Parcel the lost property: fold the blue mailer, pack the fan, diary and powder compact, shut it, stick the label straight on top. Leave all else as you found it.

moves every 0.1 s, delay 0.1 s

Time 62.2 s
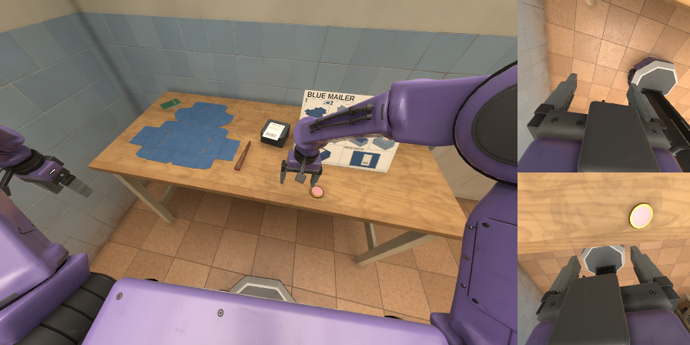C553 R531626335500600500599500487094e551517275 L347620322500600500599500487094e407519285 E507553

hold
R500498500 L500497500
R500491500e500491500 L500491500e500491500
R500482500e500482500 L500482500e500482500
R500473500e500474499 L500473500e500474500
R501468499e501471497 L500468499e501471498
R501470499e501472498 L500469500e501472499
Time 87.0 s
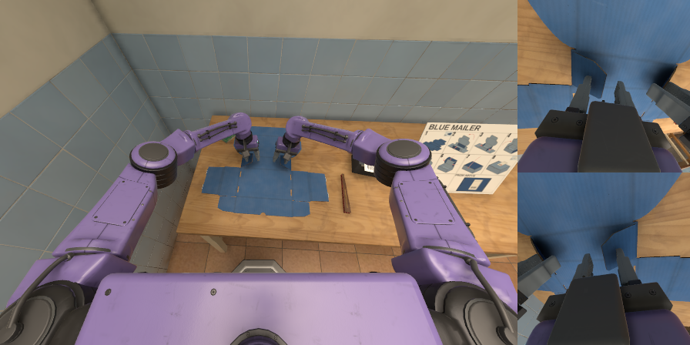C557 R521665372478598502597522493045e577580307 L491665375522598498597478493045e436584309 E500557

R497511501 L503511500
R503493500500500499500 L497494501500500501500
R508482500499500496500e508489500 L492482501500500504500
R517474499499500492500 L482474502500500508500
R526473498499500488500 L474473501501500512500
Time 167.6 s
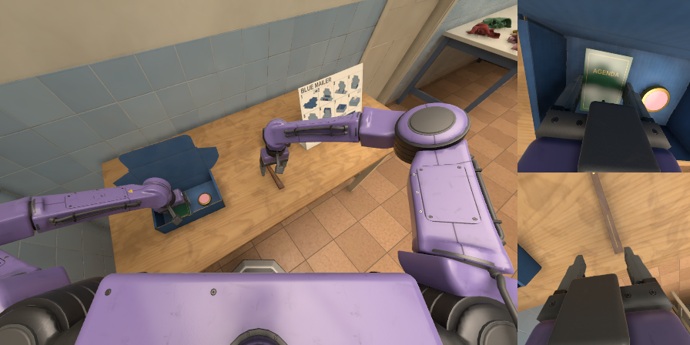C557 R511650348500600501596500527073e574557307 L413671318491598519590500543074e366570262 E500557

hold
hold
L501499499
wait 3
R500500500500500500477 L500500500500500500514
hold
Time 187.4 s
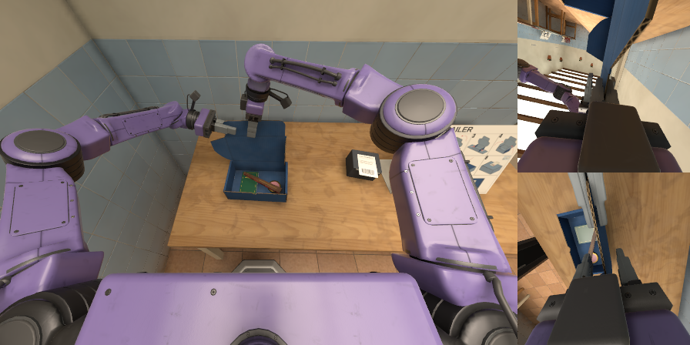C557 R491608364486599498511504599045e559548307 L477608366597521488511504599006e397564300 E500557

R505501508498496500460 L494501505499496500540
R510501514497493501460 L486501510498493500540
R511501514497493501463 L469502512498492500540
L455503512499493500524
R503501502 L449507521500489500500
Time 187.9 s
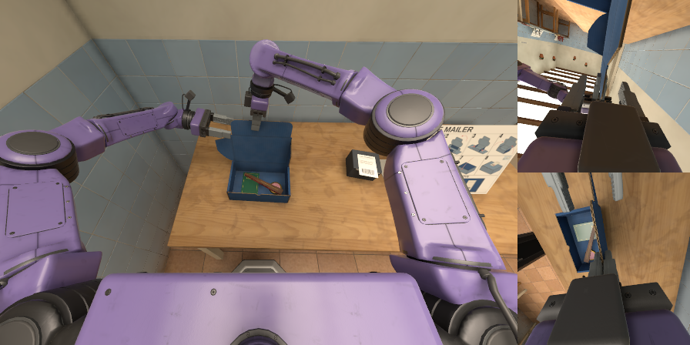C558 R494608367486599494505507600006e557551307 L471609368598521495504506600071e395563298 E500557

L452512533500484500500
L462523542500481500500
L472533542500481500500
L484546527500486500500
L494552509
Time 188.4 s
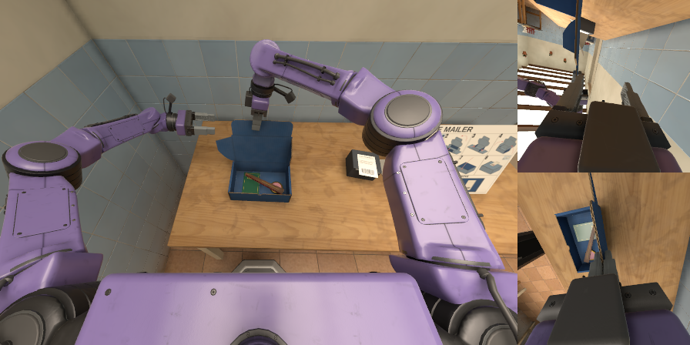C557 R494608367486599494505507600006e557551307 L453618383596521517481506598071e393569297 E500557

L500542490500497500500
L503523478500500500500
L505507472500505500500
L509500470500511500500
L515498471500517500500
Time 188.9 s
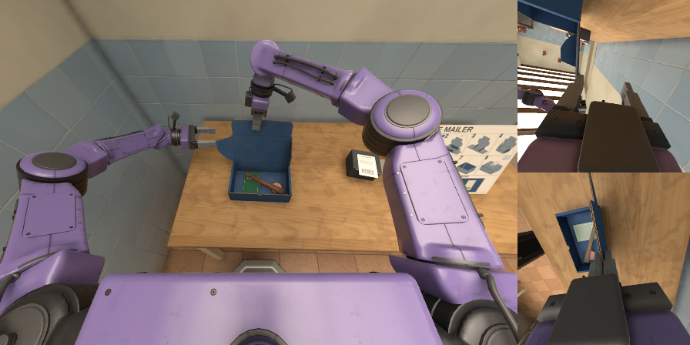C557 R494608368486599494504507600006e557551307 L453630377596521519480506598071e392576296 E500557

L521499473500520500500
L529499477500517500500
L534499481500513500500
L539499489
L539499495
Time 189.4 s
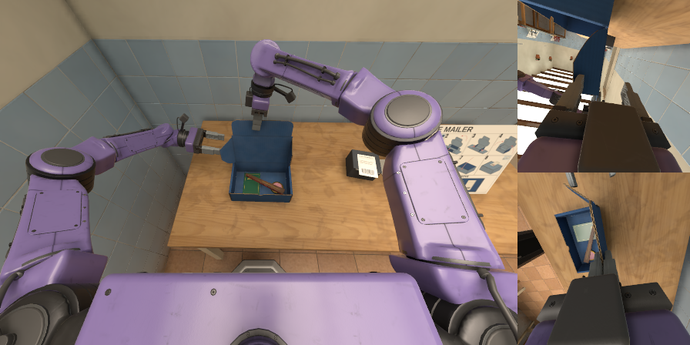C557 R495608368486599494504507600006e557551307 L463630367598521496503506600071e395575298 E500557

L534500500
L526500502
L514500502
hold
hold
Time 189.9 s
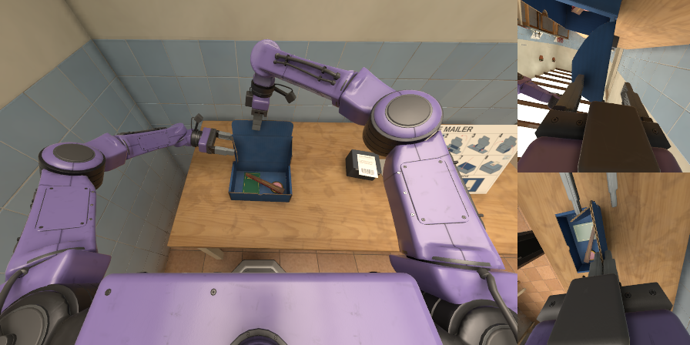C557 R494608368486599494504507600006e557551307 L474630366598521494504506600071e399575301 E500557

hold
L501500500500500500460
L501500500500500500460
L501500500500500500460
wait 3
L500500501499499500460
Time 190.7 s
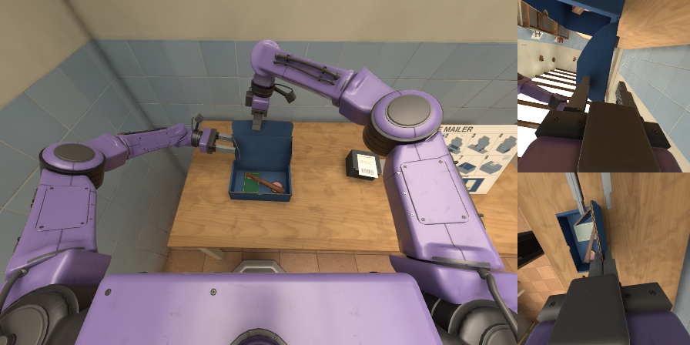C557 R494608368486599494505506600006e557551307 L474630366598521494505506600035e400575301 E500557

L500500502499499500469
hold
L500499500500500500500
hold
hold
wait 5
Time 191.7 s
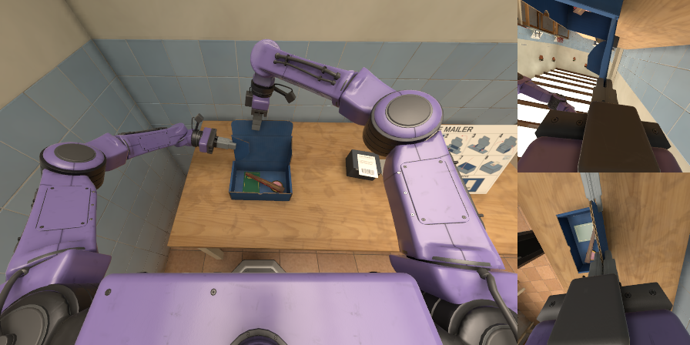C558 R494608367485599494503507600006e557551307 L474630366598521494505507600004e400575301 E500557

L500499500500499500540
L501499499499498500540
L504499498499498500540
L507500499499499500527
L511500499
L512501500
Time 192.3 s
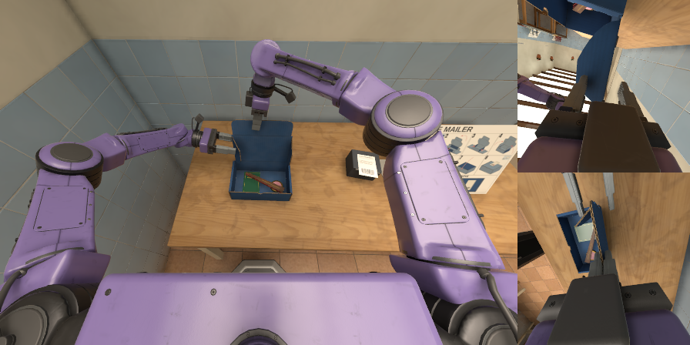C557 R494608368485599494504507600006e557551307 L475630366598520496503507600070e399574301 E500557

L509501500
L505500500
hold
hold
hold
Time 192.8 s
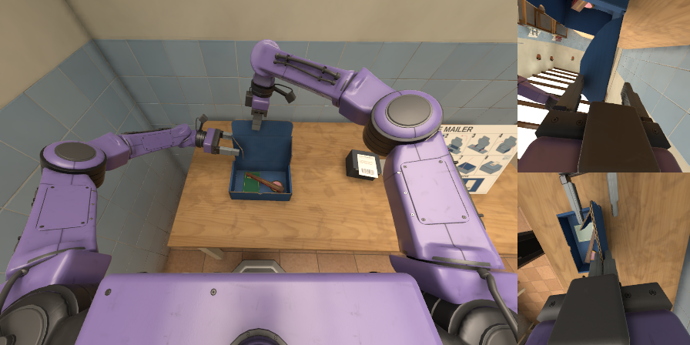C557 R494608368485599494504507600006e557551307 L478630366598521495503507600071e400574302 E500557

L500500500500500500460
L500500500500500500460
L500500500500500500460
L500500501500499500466
hold
hold
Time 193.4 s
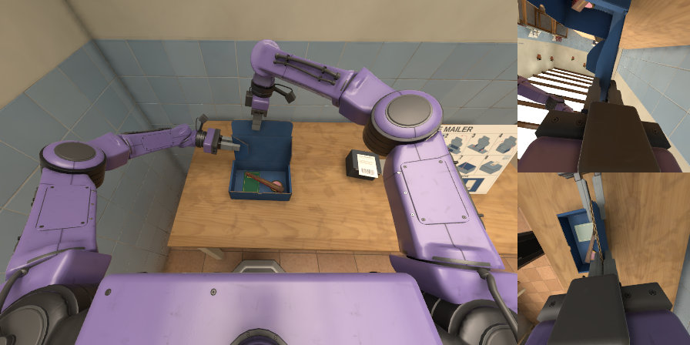C557 R494608367485599494503507600006e557551307 L478630366598521495503507600009e400574302 E500557

hold
hold
L500500502500498501500
R501501499501502498539
R501499495504500492500
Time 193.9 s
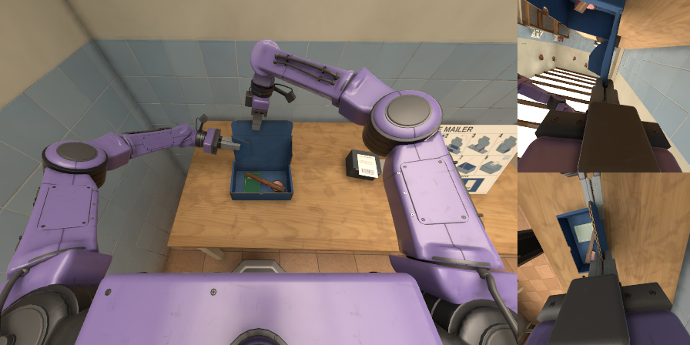C557 R494608367486599494502507600006e557551307 L478630366598520494505507600007e401574302 E500557

R499497490506497486500
R485494488506497487500
R472493485503498492500 L499500498502500500500
R471495467499500497500e490490496 L499500491510500500500
R480497446496500499500e511484495 L500500484519500500500
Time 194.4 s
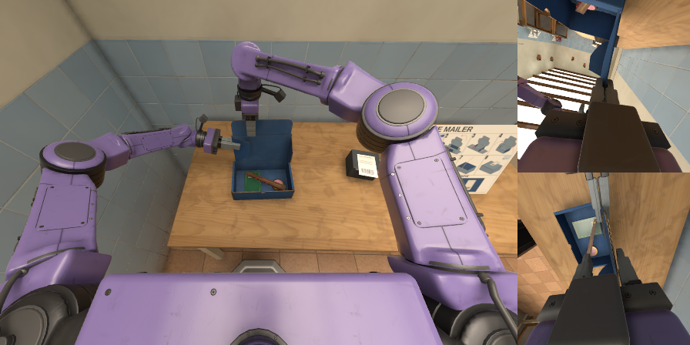C557 R489607363500600500500500600045e551547306 L478630366598520496503506600007e400574302 E500557

R491507434491500500500 L500501481522500501500
R497517436486500501500 L501501482521500500500
R498527447482500501500 L501502486517499500500
R498534458482500501500 L501502489516498499500
R498537465491499500500e507514506 L501503488517498499500
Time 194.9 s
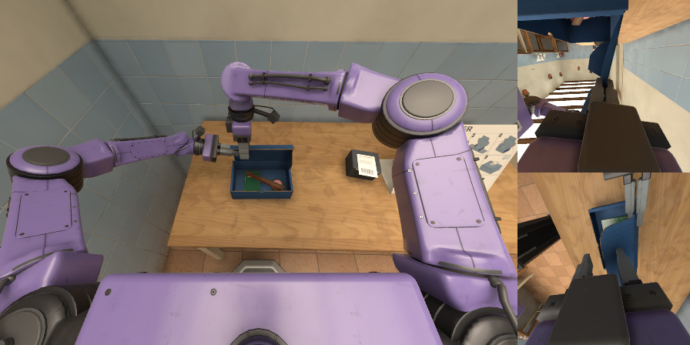C557 R485612340500599485501515599046e556543305 L478631358598522501505475597007e392572297 E500557

R499537469502499500500e511507503 L501504486520499499500e482508485
R499536470510499501500e513500500 L501505483522499499500
R500537471514499501500e509496498 L501507482524499498500
R500539475516500501500e503495498 L501508482524499498500
R500541479517500500500e496496499 L501510483524500498500
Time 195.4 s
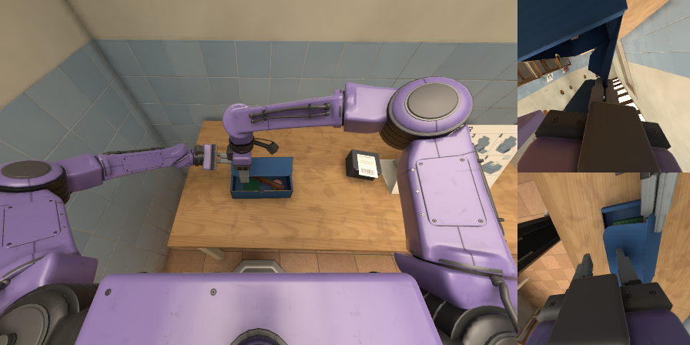C557 R485627327500600494500506600045e560545305 L478634351597521509504444583007e385575290 E500557

R500542485515500500500e490499500 L501511484523500498500
R500542490513500500500e485503501 L501512485522501498500
R501539496513500500500e482503501 L501512487520501498500
R501535499515500499500e478502500 L500511489518501498500
R501531500516500499500 L500511490517501498500
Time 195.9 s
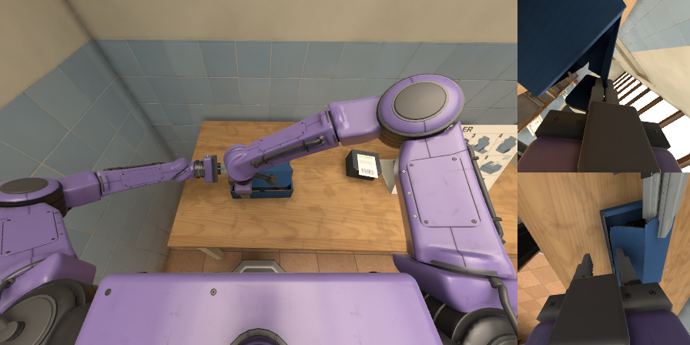C557 R485643322499599517500483599045e557544305 L478640345597517516504419559007e380582284 E500557

R501528499517500499500 L500511490516501498500
R500526499515500500500 L500511491515501498500
R500521498512500500500 L500511492514501498500
R502505493505500500500 L500509493511501498500
R504487487498500500500 L501507495509501498500
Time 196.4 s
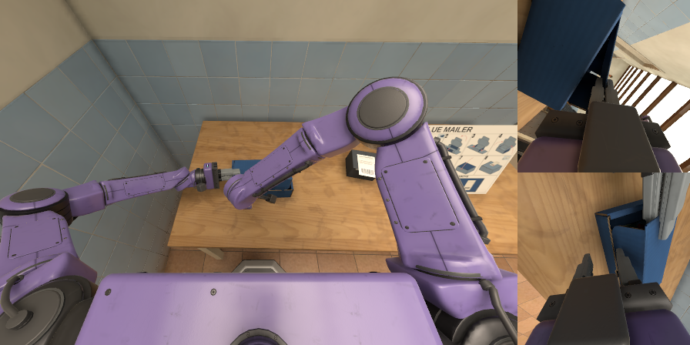C557 R485654321500592538500462592045e545544304 L478645342597512519504407537007e380588282 E500557

R508464486490500500500e530481496 L501506496
R512452488484500500500e545481496 L501503498504500499500
R516453504479500500500e553493500
R519466521477500500500e549508504
R519488533476500500500e537527511
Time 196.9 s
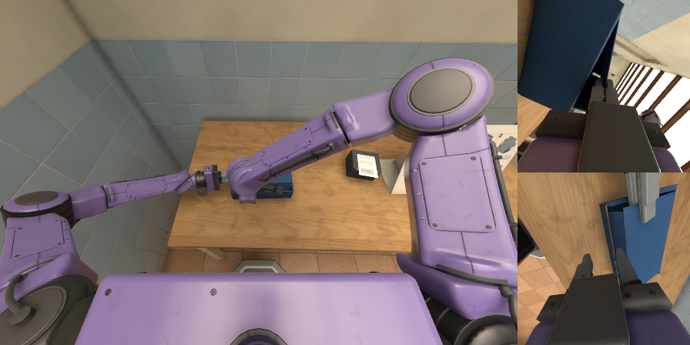C557 R489639318500598522500478598045e556537302 L478646341598510519504405531007e380590281 E500557

R518506535476500500500
R514520526481499500500
R509523516486500500500
R504517506
hold
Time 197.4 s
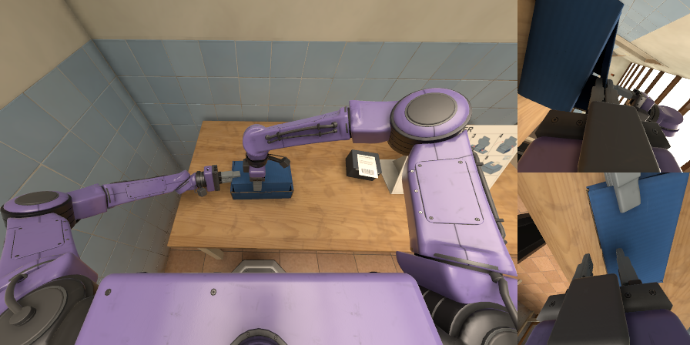C558 R496643329500600492500508600045e566550306 L478647341598511519504405531007e380590281 E500557

R501502500 L500499499
hold
hold
R501501502500498500500 L498499499500501498510
R502501503500497500500 L494498499500501498508
R501501503500497500500 L481498499500500498500
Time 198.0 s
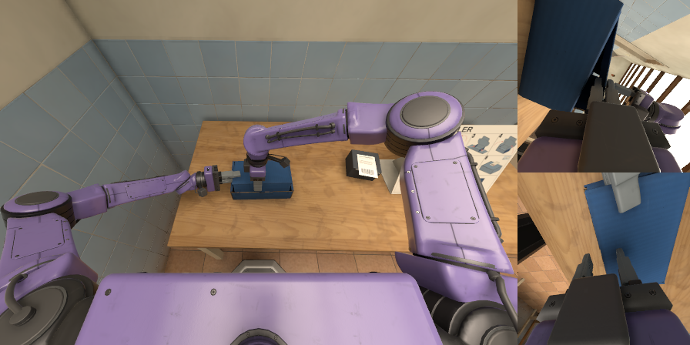C558 R496644330500600491500509600045e566552307 L478647341598511519505405531017e380590281 E500557

R501501502 L468498499
L457496499
L454493499
L459490499
L466488499
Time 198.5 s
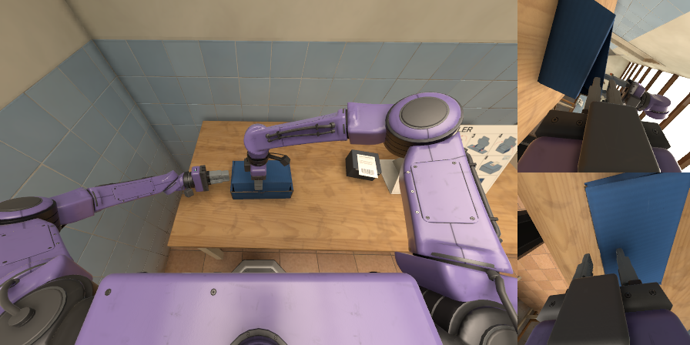C557 R496644331500600491497509600045e566552307 L465645341598509519503405531015e375587276 E500557

L476487500
L483488500
L490490500
L493492500
hold
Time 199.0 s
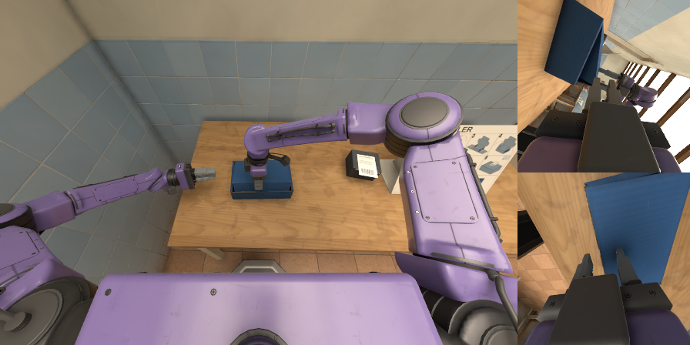C557 R496644331500600491497509600045e566552307 L454640340598509519503405531015e371583271 E500557

L499497500
R500505499 L500499500
R500509498
R500514496
R500517496
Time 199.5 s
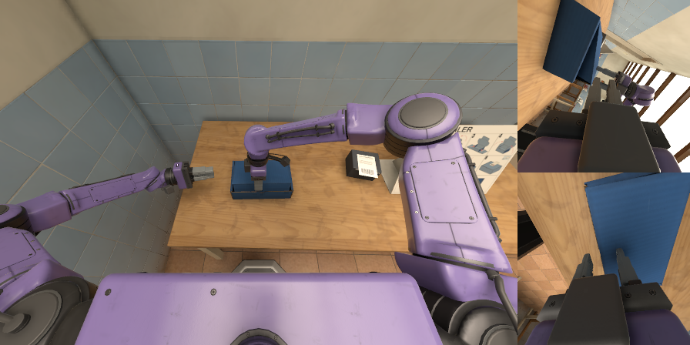C557 R496645330500600491497509600045e566553307 L453639340598509519503405531015e371582270 E500557

R500520496
R500521497e498513503
R501518498
R501514499
hold
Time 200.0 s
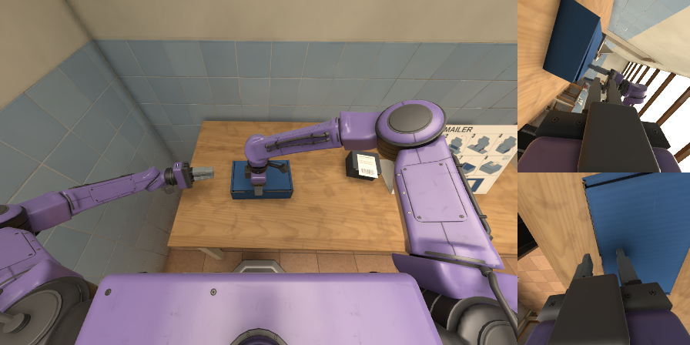C557 R496653329500600491497509600045e565557308 L453639340598509519503405531015e371582270 E500557

R500504500
hold
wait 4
L500501500
hold
hold
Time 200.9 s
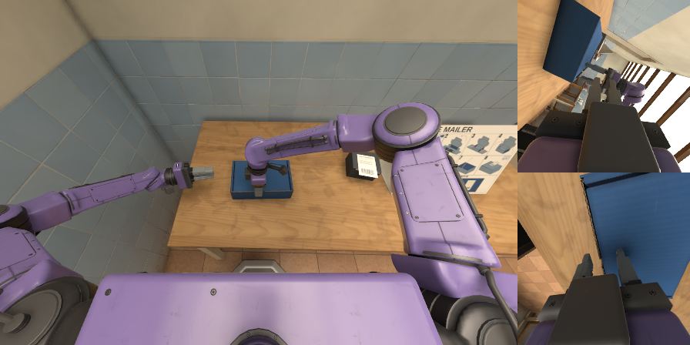C557 R496654329500600492497508600045e565558309 L453639340598509519503405531015e371582270 E500557

R510482501503501500495 L504500502507507505485
R522465502507502499500e524471490 L507500503515514510500
R541462505511503499500 L510499504520520514500
R555476506513503499500 L510499503522521515500
R565490507514503499500e552478477 L510499503522521516500
